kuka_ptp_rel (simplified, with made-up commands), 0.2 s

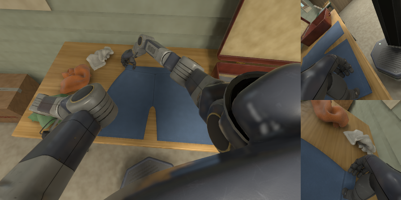R joints 18 60 -53 21 76 -46 -51, 698 -213 839, 0 0 -100, 81 58 0, 40, tips 15 19 124, 21 74 125, 4 74 125, -12 75 122, -28 77 109. L joints -39 72 116 71 -68 -96 -164, 414 105 839, 0 -1 -100, 53 85 -1, 40, tips 15 -19 124, 21 -75 125, 4 -75 125, -12 -75 122, -28 -77 109. Torso joints 656. Base. Head -29 60. Camera 93 -33 1500, 43 -24 -87, -48 -88 0

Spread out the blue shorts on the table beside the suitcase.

R: PTP_REL {A1 -0.24, A2 -0.24, A3 0.23, A4 -0.45, A5 0.13, A6 0.36, A7 -0.49}
L: PTP_REL {A1 0.24, A2 -0.69, A3 0.16, A4 -0.86, A5 0.43, A6 0.50, A7 0.17}
L: GRIP(40.7)
